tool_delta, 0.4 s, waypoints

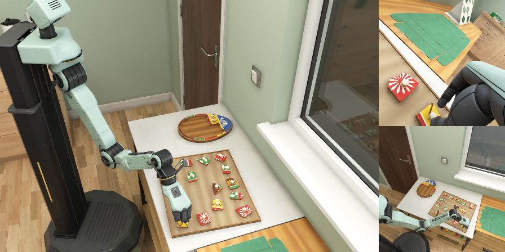R -49 1217 993, 0 100 0, 49 0 -87, 9, tips 19 36 148, 21 77 150, 8 52 90, -13 48 79. Base. Camera 2025, -1 60 80, 100 2 0

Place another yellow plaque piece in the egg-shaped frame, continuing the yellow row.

R500500519500500500501t500500500i499499500m500500500r500500500 B500500500
